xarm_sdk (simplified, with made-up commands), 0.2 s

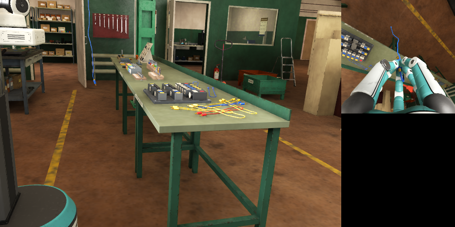R 386 414 1483, 11 19 -98, 29 93 21, 10, tips 0 -7 147, 11 -1 145, 6 15 150, -7 15 150, -11 -2 147. Base. Camera 419 -1627 1259, 26 93 -26, 97 -26 4
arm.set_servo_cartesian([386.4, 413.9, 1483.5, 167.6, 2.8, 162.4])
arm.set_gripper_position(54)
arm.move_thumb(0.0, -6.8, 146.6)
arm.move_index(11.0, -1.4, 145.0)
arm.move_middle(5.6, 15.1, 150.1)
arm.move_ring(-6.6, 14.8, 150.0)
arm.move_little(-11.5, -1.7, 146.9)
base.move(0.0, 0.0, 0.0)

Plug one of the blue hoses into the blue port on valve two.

arm.set_servo_cartesian([385.4, 413.6, 1484.0, 167.6, 2.8, 162.4])
arm.set_gripper_position(0)
arm.move_thumb(0.0, 11.6, 133.9)
arm.move_index(7.2, -2.6, 143.5)
arm.move_middle(-2.8, 0.6, 141.6)
arm.move_ring(3.1, 1.1, 141.6)
arm.move_little(-7.0, -3.4, 145.2)
base.move(1.6, 0.5, 0.0)
